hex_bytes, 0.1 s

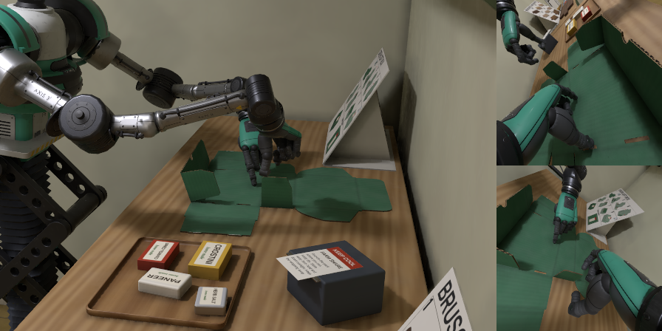R 62 438 1267, 3 100 6, 39 -6 92, 30, tips 16 16 107, 16 78 108, 6 44 74, -10 40 66, -21 39 60. L 18 519 1478, 10 99 0, -11 1 99, 60, tips 13 4 124, 14 -99 125, 6 -44 73, -10 -41 65, -21 -39 59. Base. Camera 533, 1 32 95, 100 -2 0

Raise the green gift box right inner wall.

86870E82C8197F97E1AED80080080080080080080080080080080080080080080080080080080080080063B800800800800800800800800800800800800800800800800800800
